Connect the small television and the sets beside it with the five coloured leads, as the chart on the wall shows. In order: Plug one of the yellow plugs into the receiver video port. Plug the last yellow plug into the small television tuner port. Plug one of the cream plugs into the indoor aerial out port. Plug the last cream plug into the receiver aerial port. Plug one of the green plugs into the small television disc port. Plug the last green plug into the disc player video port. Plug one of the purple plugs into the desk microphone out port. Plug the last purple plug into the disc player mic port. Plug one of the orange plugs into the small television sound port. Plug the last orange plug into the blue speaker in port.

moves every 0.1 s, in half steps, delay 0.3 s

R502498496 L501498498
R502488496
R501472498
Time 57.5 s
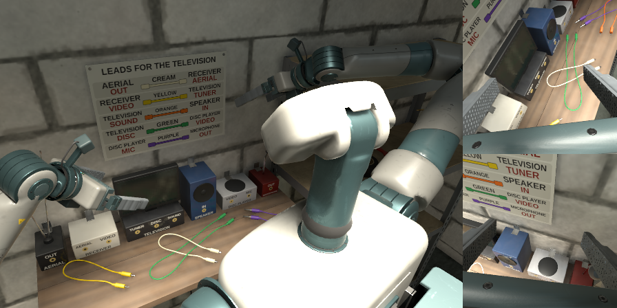C532 R519595481439559553573514567128e644552435 L438622403528564571585518451128e384642312

R501440498
R501406498
R500378496
R500364496
R500374496
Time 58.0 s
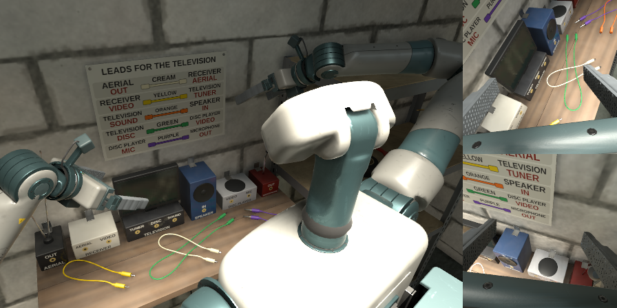C532 R519592482439559553573514567128e644550434 L438622404528564571585518451128e384642312

R500398496
R500432496
R501462498
hold
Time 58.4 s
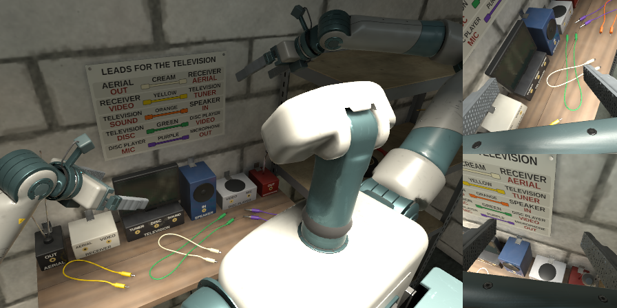C532 R519573481440559553573514567128e643543429 L438622403528564571585518451128e384642312

hold
hold
R502496496
hold
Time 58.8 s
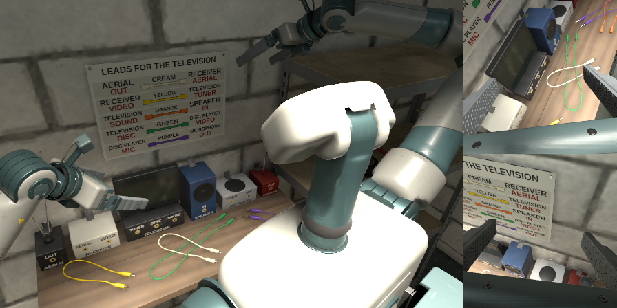C532 R519565481439559553573514567128e641540427 L438622404528564571585518451128e384642312

R502492496 L502492496
R502478496e498484506 L502478496e500482500
R501460498e498464506 L502460496e500464500
R501442498e496446505 L501442498e500446500
R502434496e497438503 L501436498e499440502
R502436496e497438503 L501438498e500442500
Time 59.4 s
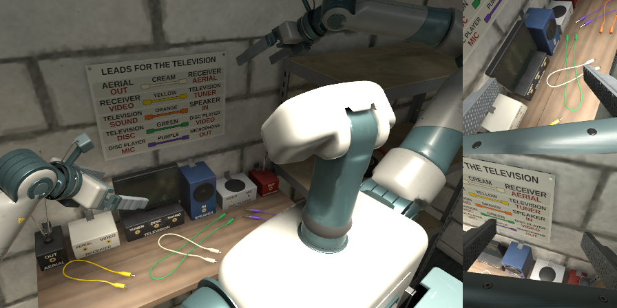C532 R519564481439559553573514567128e641540427 L438622403528564571585518451128e383641312

R502450496e498446504 L501450498e503452497
hold
hold
hold
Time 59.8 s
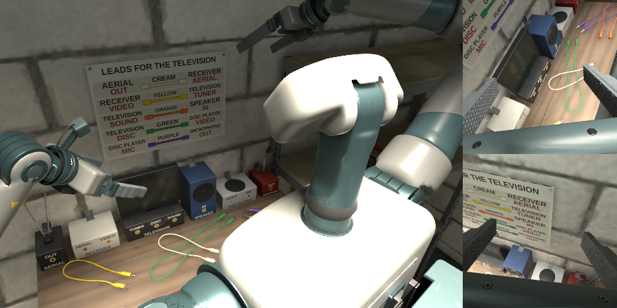C532 R519555481439559553573514567128e641532427 L438613403528564571585518451128e383632312

hold
hold
B498495496
B493483487
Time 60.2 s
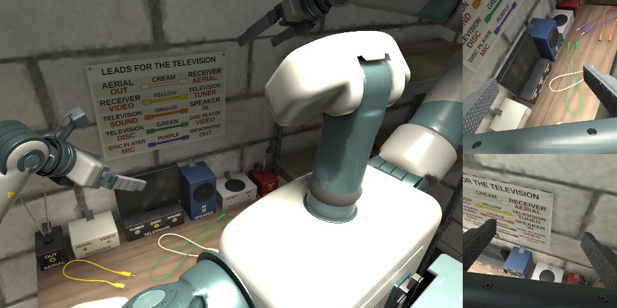C532 R519552481439559553573514567128e642528427 L438609404528564571585518451128e384629312

B487468477
B481456468
L522494504 B478449463
B478447462
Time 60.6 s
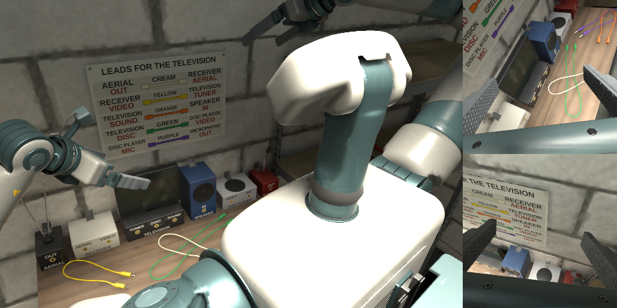C532 R524551482441559555574513565128e646527427 L442610406530564571584518449128e386628315

B480452465
R485496494 B484463472
B490478483
hold
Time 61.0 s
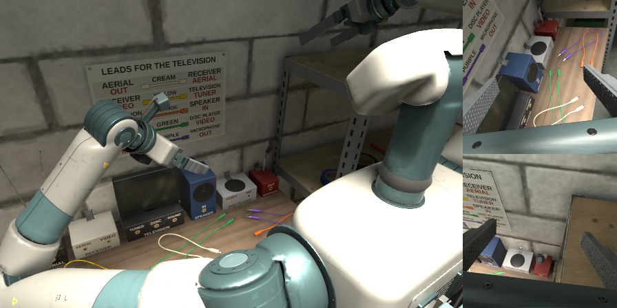C532 R568552490446559560581515557128e677528421 L478609423536565567578519440128e407628336

hold
hold
hold
hold
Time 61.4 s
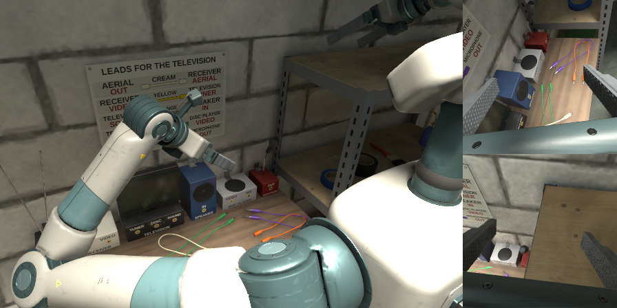C532 R582552490449559563583514554128e692526417 L489609427539565566576518437128e419629345

hold
hold
hold
hold
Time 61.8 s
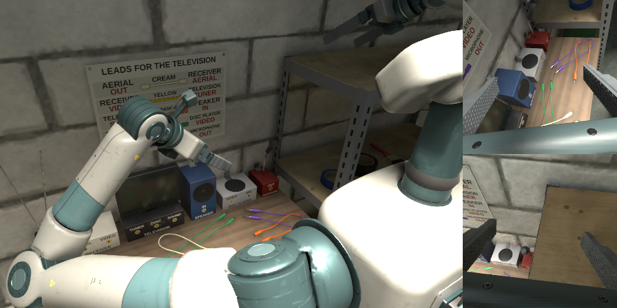C532 R581552491449559563583514554128e693527417 L488609427539564566576518437128e419628346

E506499
E527496
E558490
E588485
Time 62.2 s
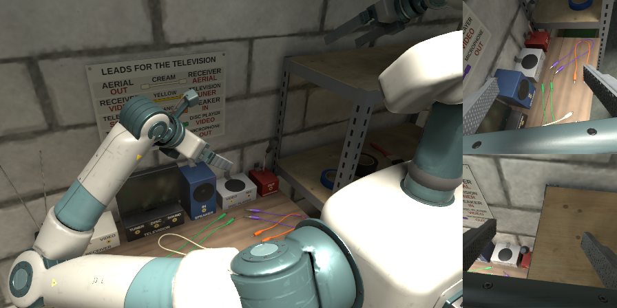C532 R581552491449559563583514554128e693527417 L488609427539564566576518437128e419628346

E603483
E596484
E569489
hold
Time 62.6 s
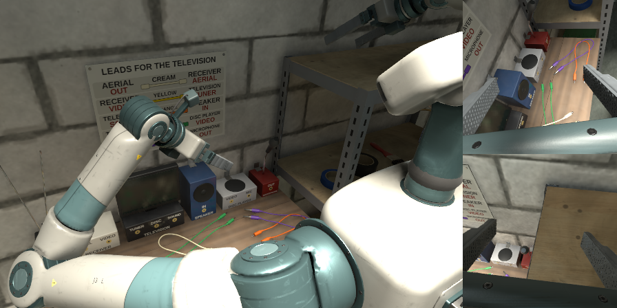C532 R581552491449559563583514554128e693527417 L489609427539564566576518437128e419628346

hold
hold
hold
hold
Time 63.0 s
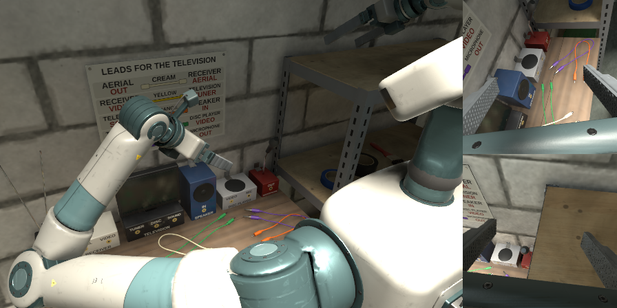C532 R581552491449559563583514554128e693527417 L488609427539564566576518437128e419628346

hold
L491510494499504501460
L479526490497510503460
L457554484493520507460
L436578477492528511460
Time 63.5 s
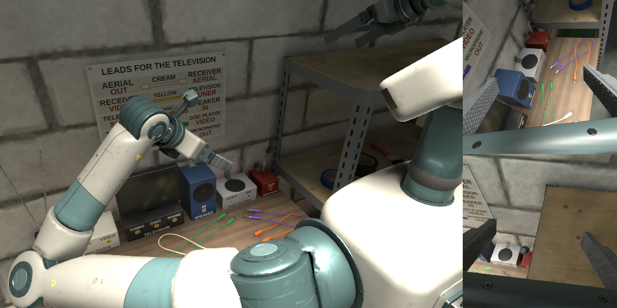C532 R581552491449559563583514554128e693527417 L488609427539564566576518437123e419628346

L422598472489536514460
L412608468488540516475
L410612466485540516500
L409614465485542516500
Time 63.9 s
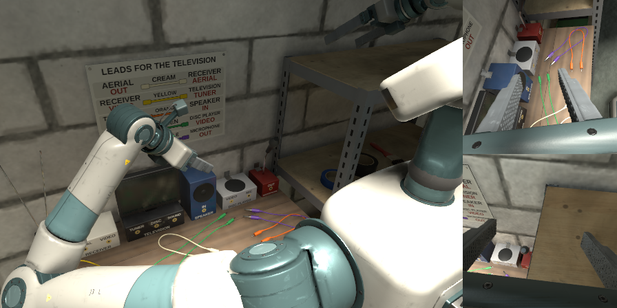C532 R581552491449559563583514554128e693527417 L482618425543568559568519429046e419632340

L407614466486542517500
L407614466486542517500
L407614466486542517500
L407614466486542517500e498498487
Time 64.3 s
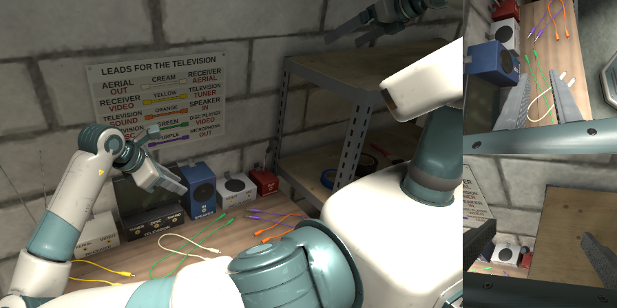C532 R581552491449559563583514554128e693527417 L468635421549576544549517415030e418636328

L406614465486542517500e494488492
L403612465486542517500e491482497
L402612466486540517500e489472503
L402612466485540519500e490474513
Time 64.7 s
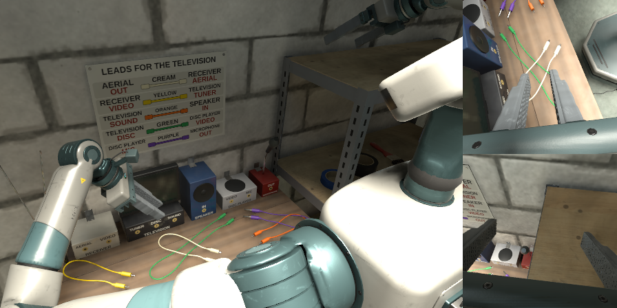C532 R581552491449559563583514554128e693527417 L454652416550582527528514405030e418638323

L402612466486540520500e489470517
L403612465488540519500e493480527
L413608469489536517500
L427602474490530513500
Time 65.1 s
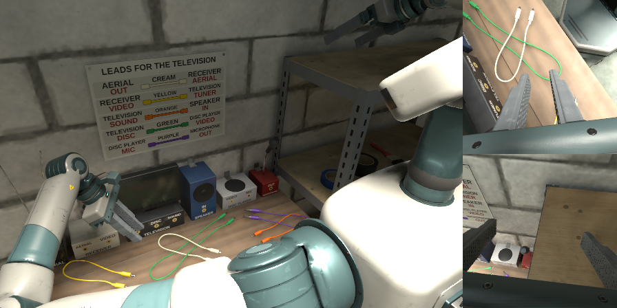C532 R581552491449559563583514554128e693527417 L439670411548587510505508400030e417634323

R503498497 L453584482493522510500
L474560489
L489536495
hold
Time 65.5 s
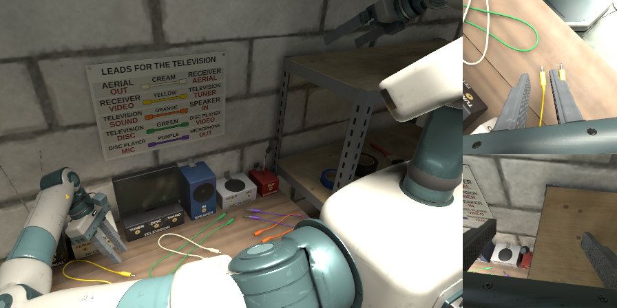C532 R581552491449559563583514554128e693527417 L426687407542591496486502401030e416632326

hold
L501500499
hold
hold
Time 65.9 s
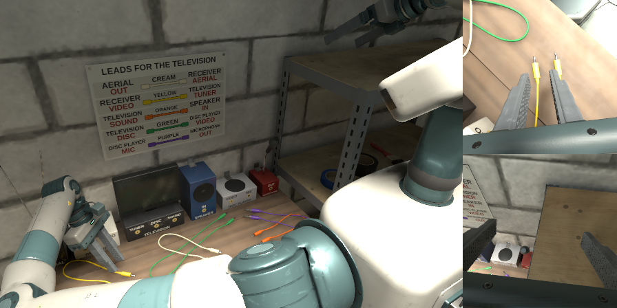C532 R581552491449559563583514554128e693527417 L424693406539592493482500402030e417634328

hold
hold
L504496499
hold
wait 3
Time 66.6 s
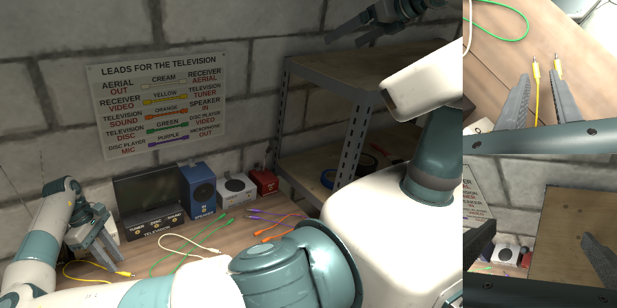C532 R581552491449559563583514554128e693527417 L424693406539592493482500402030e417634328

L504506499500500500493
L508518500
L517536503
L521550504
L521550504
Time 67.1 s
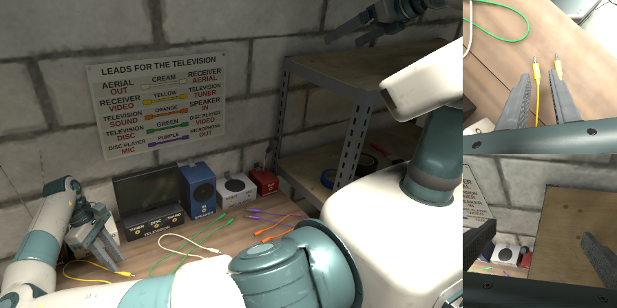C532 R581552491449559563583514554128e693527417 L424693406539592493482500402023e417634328

L518540504
L513524501
L508512500
hold
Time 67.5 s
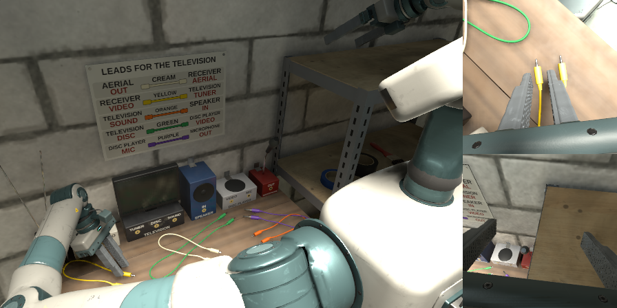C532 R581552491449559563583514554128e693527417 L427700407539592493482500402023e419637328

hold
hold
hold
L501502499
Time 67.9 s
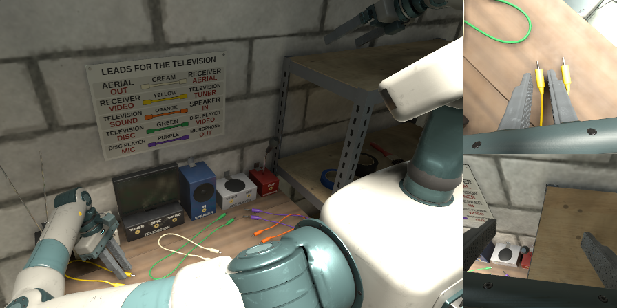C532 R581552491449559563583514554128e693527417 L428703407539592493482500402023e419639328

L501508499
L501512499
L501514499
L501514499
L501498499
hold
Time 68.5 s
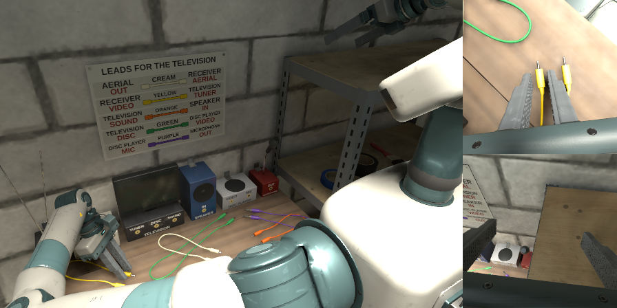C532 R581552491449559563583514554128e693527417 L428704407539592493482500402023e420639328

hold
hold
hold
hold
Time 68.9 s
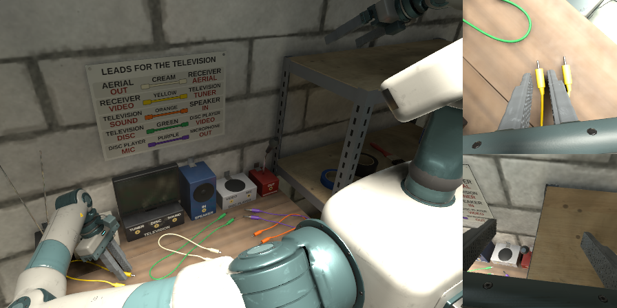C532 R581552490449559563583514554128e693527417 L428704407539592493482500402023e420639329

L501498499500500500477
hold
hold
hold
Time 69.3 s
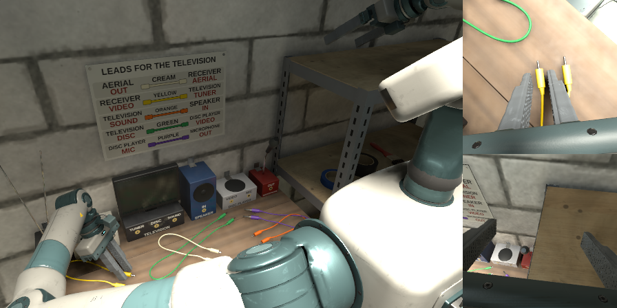C532 R581552491449559563583514554128e693527417 L428704407539592493482500402023e420639329

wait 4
L500498497
hold
hold
L500486497
L500470497500498500500
L500446500500492500500
L499428501500482500500
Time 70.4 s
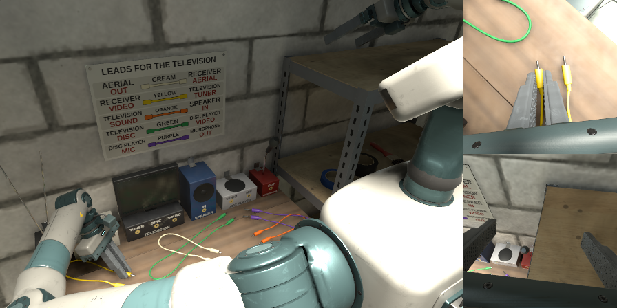C532 R581552491449559563583514554128e693527417 L428704407539592493482500402011e420639329

L499426504500470500500
L499438504500460500500
L499460507500452500500
L496478510500448500500
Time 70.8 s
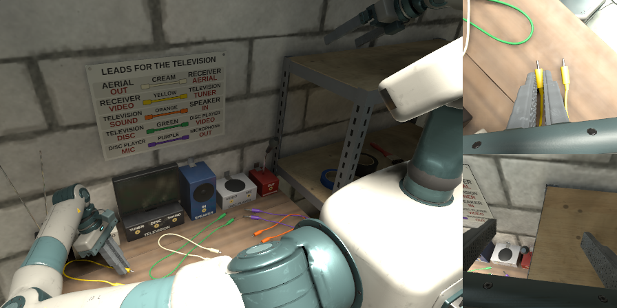C532 R581552491449559563583514554128e693527417 L428698407539592494485500401011e418637328

L495492511500446500500
L495496511500446500500
L495498511501446499500
L493500510501446499500
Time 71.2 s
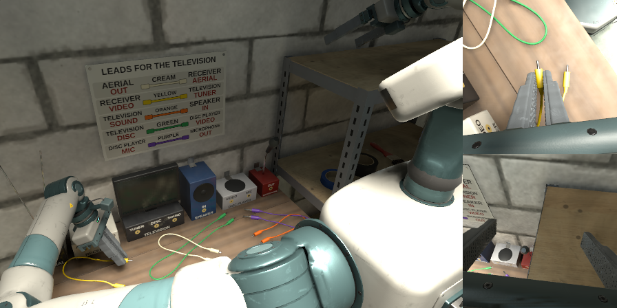C532 R581552490449559563583514554128e693527417 L427691408539592503508500400011e417634323

L490498510501446499500
L492498511500446500500
L492498511500446500500
L493498510501446501500
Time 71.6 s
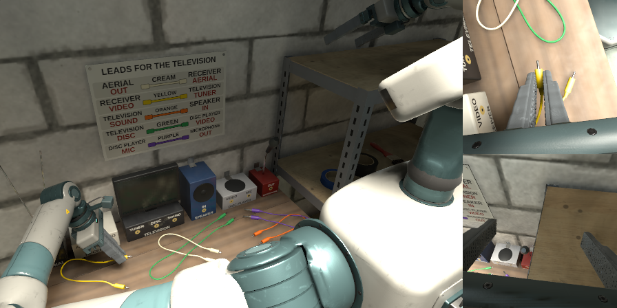C532 R581552491449559563583514554128e693527417 L426690410537592514536500407011e417634317

L493498510501446501500
L490498510501446501500
L490498510501446499500
L490498510501446499500
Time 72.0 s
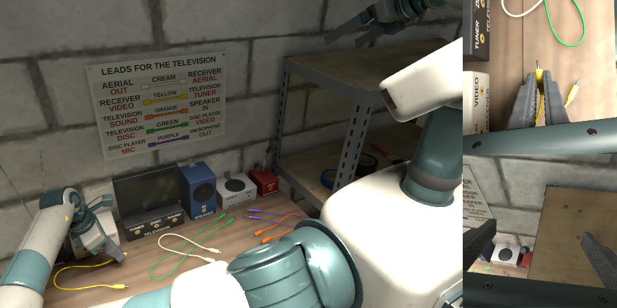C532 R581552491449559563583514554128e693527417 L425691412531592524561499421011e417634312

L489498509501446499500
L490498507500446500500
L490498507500446500500
L490498507500446500500
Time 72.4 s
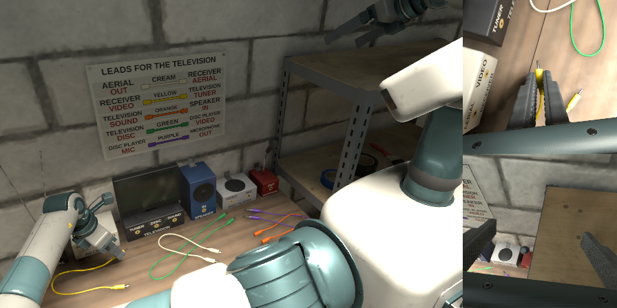C532 R581552490449559563583514554128e693527417 L423691414523592532581500442011e417634308

L490500507500446500500
L490498507500446500500
L490498507501446501500
L489498506501446501500
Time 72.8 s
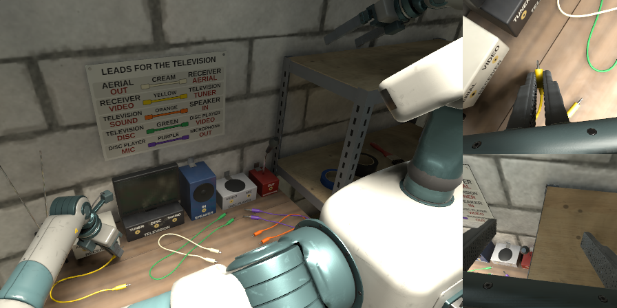C532 R581552491449559563583514554128e693527417 L421691415513592537594500467011e417635305

L489500506501446501500
L487500504500446500500
L489498506500446500500
L487500507501446501500
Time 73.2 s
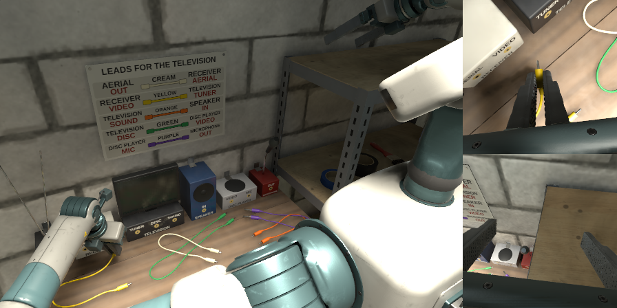C532 R581552491449559563583514554128e693527417 L419691417502592540600500495011e418636305

L486512512503448503500
L483524517503452503500
L483532520504462501500
L485532519504472501500
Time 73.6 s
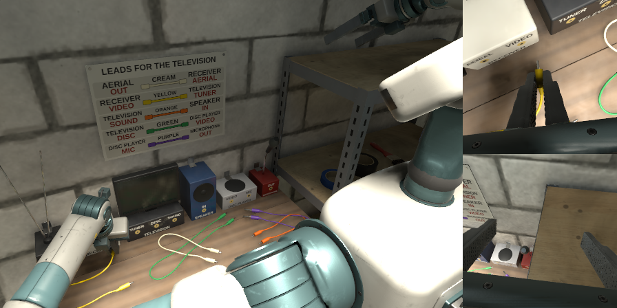C532 R581552491449559563583514554128e693527417 L417691418491592539597500523011e419639307

L490522513
L497512506501490501500
hold
L501500499
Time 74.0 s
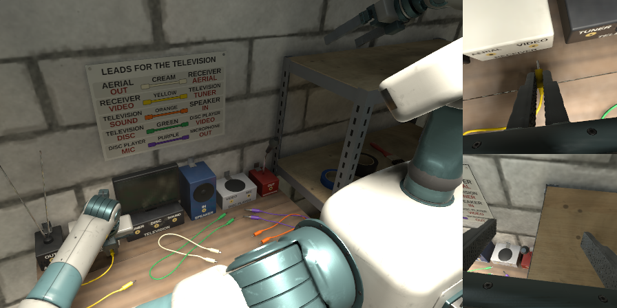C532 R581552491449559563583514554128e693527417 L415695420482591537590500544011e421644311

hold
hold
L500498500
L497498506
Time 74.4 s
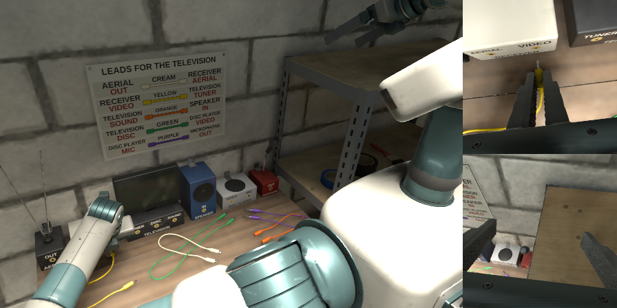C532 R581552491449559563583514554128e693527417 L414697421480591537588500548011e422645312

L496498510
L495498511
L493500513
L493498513
L493498513
